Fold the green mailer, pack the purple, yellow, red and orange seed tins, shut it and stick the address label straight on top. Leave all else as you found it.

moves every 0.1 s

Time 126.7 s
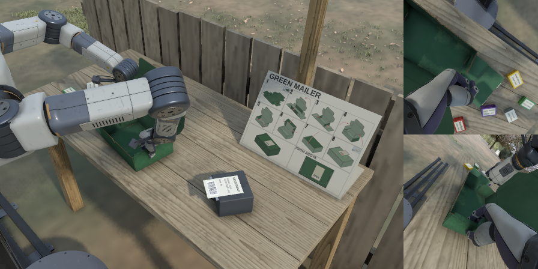C540 R452729492496600506446493584005t514540623i524559625m507561625r490543555l478542551e479618422 L410713554455548575490414549000t535435602i521458563m506460563r490463559l478463555e364641564

R500505500
R500507499
R500509499
R500511499t500511496i499495499m500496498
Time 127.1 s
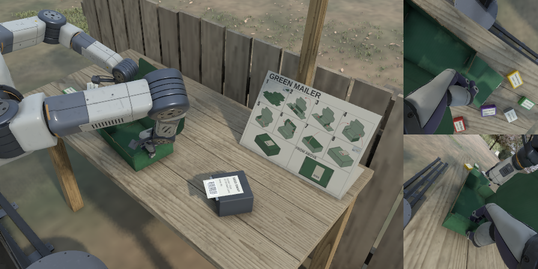C540 R452729492497600507445492583005t513539622i524557625m506560625r490543555l478542551e480619422 L410713554455548575490414549000t535435602i521458563m506460563r490463559l478463555e364641564

R500512499
R501514499t503509498i498493498m500494498
R501515499
R501517498
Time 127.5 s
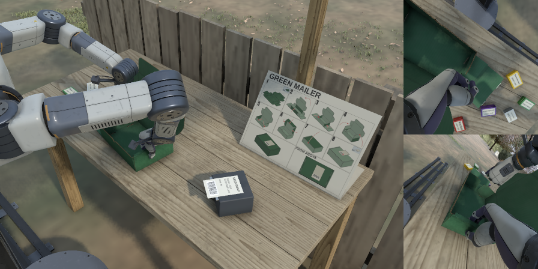C540 R452730492497600508445492583005t514538623i523556625m506558624r490543554l478542551e480619422 L410713554455548575490414549000t535435602i521458563m506460563r490463559l478463555e364641564

hold
hold
R500515498500501504500
R500514499502501506500
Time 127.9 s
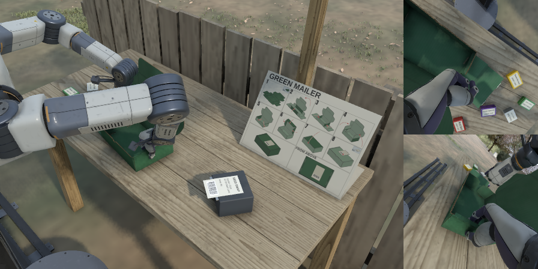C540 R451730493495599510446489583005t514537624i523555625m506558624r490543555l478542551e480621420 L410713554455548575490414549000t535435602i521458563m506460563r490463559l478463555e364641564

R501514498500500504500
R501515498497500501500
R501516498494500498500
R502517496492501497500
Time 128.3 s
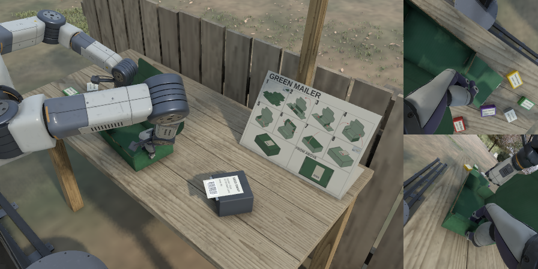C540 R452730493497600508445492583005t514537624i523555625m506558624r490543554l478542551e480621421 L409713554455548575490414549000t535435602i521458563m506460563r490463559l478463555e364641564

R503518496493501498500
R503519496e498509508
R502519496498501502500e501516499
R502520496500501504500e503522494
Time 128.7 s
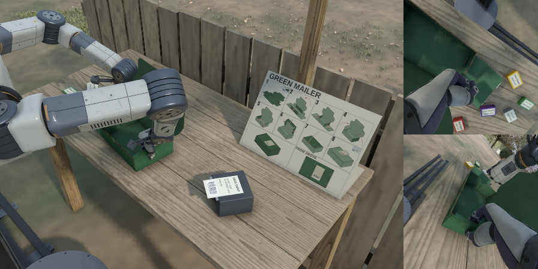C540 R452730493499600507445494584005t514537624i523555625m506558624r490543554l478542551e479619423 L409713554455548575490414549000t535435602i521458563m506460563r490463559l478463555e364641564

Re503521495
R502520497498500503500
hold
hold
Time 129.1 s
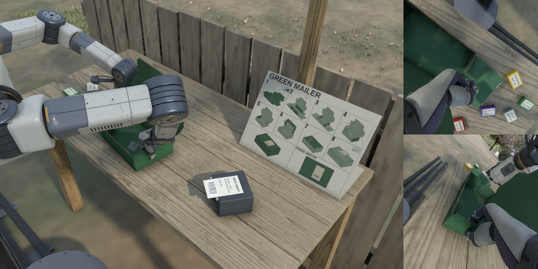C540 R452730493498600508445492583005t514536624i523555625m506557624r490543554l478542551e480621420 L409712553456548575490414549000t535435602i521458563m506460563r490463559l478463555e364641564

hold
hold
hold
hold
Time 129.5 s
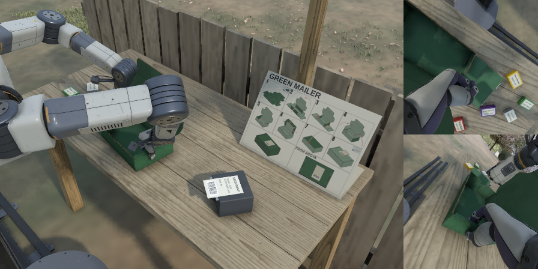C540 R452730493498600508445492583005t514536624i523555625m506557624r490543554l478542551e480622421 L409712553455548575490414549000t535435602i521458563m506460563r490463559l478463555e364641564

hold
L498490504495496495500
L494479507489492489500
L489478509485489484500
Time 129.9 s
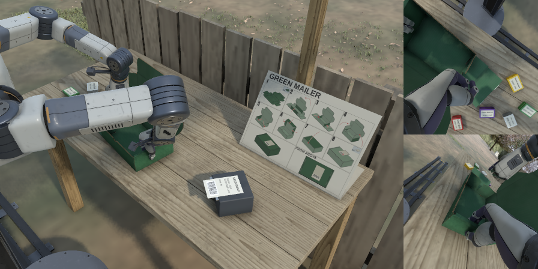C540 R452730493498600508445492583005t514536624i523555625m506557624r490543554l478542551e480622420 L407707554456560567477421556000t535435602i521458563m506460563r490463559l478463555e357638567

L486482510483487481500
L485485511482486481500
L485486511481486481500
L485487511481487480500
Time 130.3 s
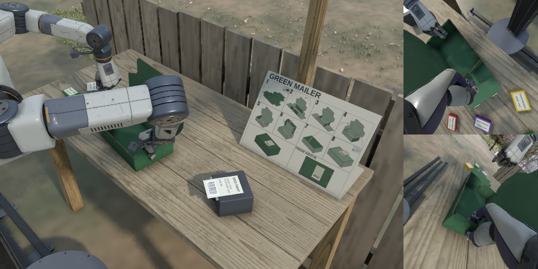C540 R452730493498600508445492583005t514536624i523555625m506557624r490543554l478542551e480622420 L400701557467586539445449566000t535435602i521458563m506460563r490463559l478463555e331636573

L484486512481486480500
L484487512481486481500
L486489510483487482500
L492494507489492489500
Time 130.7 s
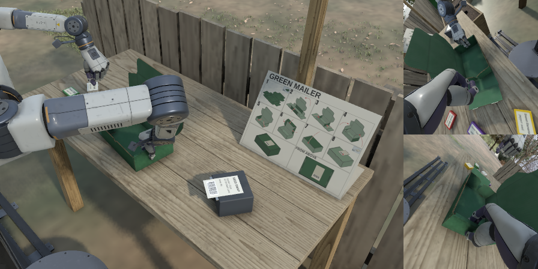C540 R452730493498600508445492583005t514536624i523555625m506557624r490543554l478542551e480622420 L394695560488599510423484562000t535435602i521458563m506460563r490463559l478463555e305634569

L499499504
L504502502499500500500
hold
hold
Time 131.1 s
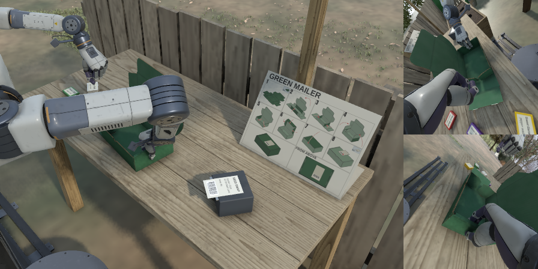C540 R452730493498600508445492583005t514536624i523555625m506557624r490543554l478542551e480622420 L394695560490599509422486562000t535435602i521458563m506460563r490463559l478463555e302633569

Lt499505506i499505512m499501505
Lt497523518i500500540m499501522r500499501
Lt493551524i502471560m499474553r500499503l500500501
Lt486562516i503433549m501441555r500498506l501500502
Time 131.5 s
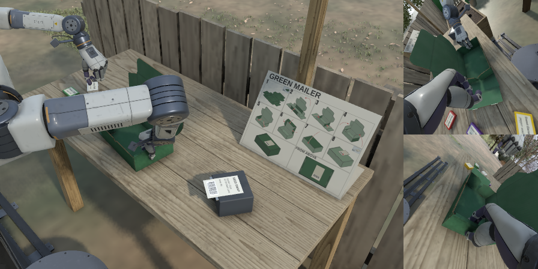C540 R452730493498600508445492583005t514536624i523555625m506557624r490543554l478542551e480622420 L394695560489599509423486562002t532469624i520450615m505453602r490462560l478463555e302633569

Lt482553504i502439526m501441538l501499504
Lt486533497i503461501m501456512r500498504
Li501487497m501480500r500500502
Lr500499501
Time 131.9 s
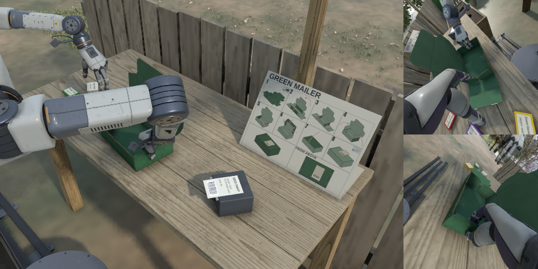C540 R452730493498600508445492583005t514536624i523555625m506557624r490543554l478542551e480622420 L394695560489599509423486562096t515511623i524395625m506396626r491460565l479462559e302633569

Ll500499501
L502503503499500500500t500491501i500506501m500506500
L500507507497498496500t500489501i500512500m500512500
L498512511495497493500t500485501i500511500m500512500
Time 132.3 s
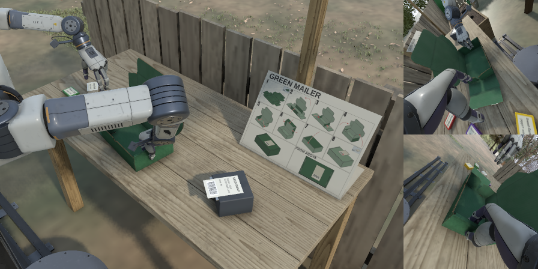C540 R452730493498600508445492583005t514536624i523555625m506557624r490543554l478542551e480622420 L393697561493600506421491561084t515503624i523405627m506403625r491459566l479461560e301633568

L496515514494496491500t500488500m500512500
L496516514494496490500t500487500i500508499m500512500
L497516514494496490500t500487500i500512500m500512500
L497515514494496491500t500487500i500512500m500512500
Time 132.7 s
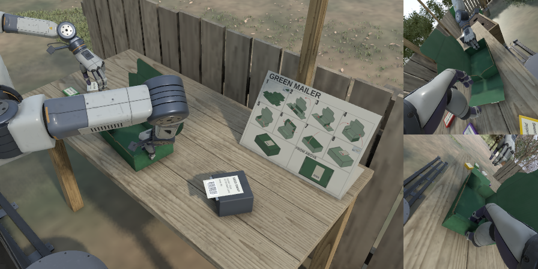C540 R452730493498600508445492583005t514536624i523555625m506557624r490543554l478542551e480622420 L391702566507600497418508556055t515487624i523417625m506417625r491459566l479461560e295634566

L497515514494496491500t500489500i500512500m500512500
L496516514494496491500t500491500i500512500m500512500
L496516514494496491500t500499500i500502500m500502500
L497515513494496491500t501488498i500506499m500506498r500500498l500500498
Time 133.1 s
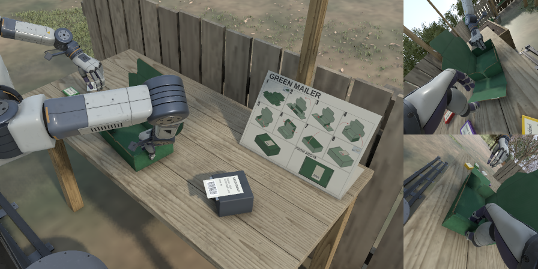C540 R452730493498600508445492583005t514536624i523555625m506557624r490543554l478542551e480622420 L389708571521597489417524550037t515479624i524427625m506427625r491459566l479461560e292635564

L497516513494496491500t500500499i500501500m500501500r499500500l501500500
L497516512494496491500t501489498i499508499m500508499r500500499l500500499
L498517512495496491500t499502501i500502500m500501501r500500501l500500501
L499517510495497492500t500492499i500503499m500503499r500500499l500500499
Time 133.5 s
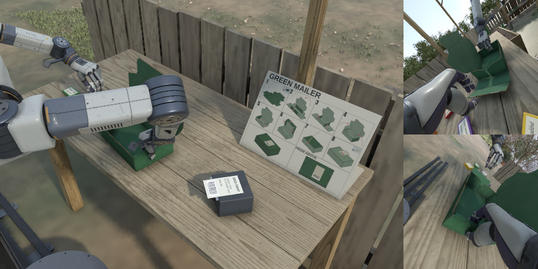C540 R452730493498600508445492583005t514536624i523555625m506557624r490543554l478542551e480622420 L387714575535592483418539542025t516472624i523432625m506433625r490460565l479461559e292638563

L500517508496498493500t499504502i501498501m500498501r500500501l500500501
L501517506496498494500t500504501
L502518504497499495500
L503518503498500496500e508510501
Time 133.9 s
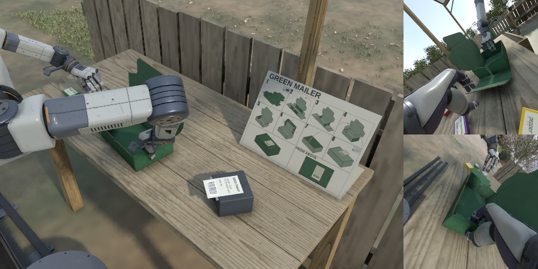C540 R452730493498600508445492583005t514536624i523555625m506557624r490543554l478542551e480622420 L387720577543588479421547539029t515475625i524430626m506431625r490460566l478461560e294644563

L504517502498500497500
L504516502498500497500
L503517501498500497500
L503517502498500498500
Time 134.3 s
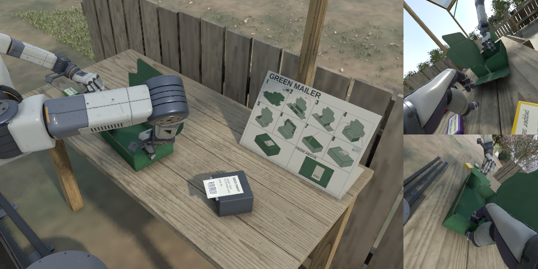C540 R452730493498600508445492583005t514536624i523555625m506557624r490543554l478542551e480622420 L388727576548585477424553537030t515476625i524430626m506431626r490460566l478461560e297649563

L504517502498500497500
L504516501499500497500
L503511501
hold
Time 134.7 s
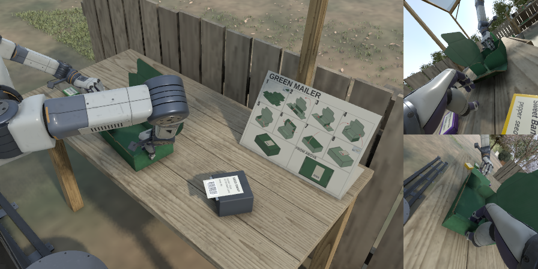C540 R452730493498600508445492583005t514536624i523555625m506557624r490543554l478542551e480622420 L388732576551583476426556537030t515476625i524430626m506431626r490460566l478461560e300654563

hold
hold
L507503497499501499500
L512504491498503497500
L513499488497504496500
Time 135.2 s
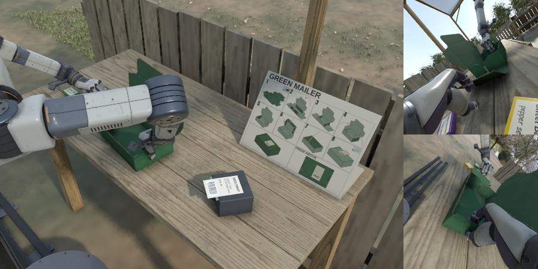C540 R452730493498600508445492583005t514536624i523555625m506557624r490543554l478542551e480622420 L391732574552581473428559537030t515476625i524432626m506431626r490460566l478461560e301655563

L513491487497504496500i500499500
L512485486497504496500
L511482486497505495500
L512482485497505496500
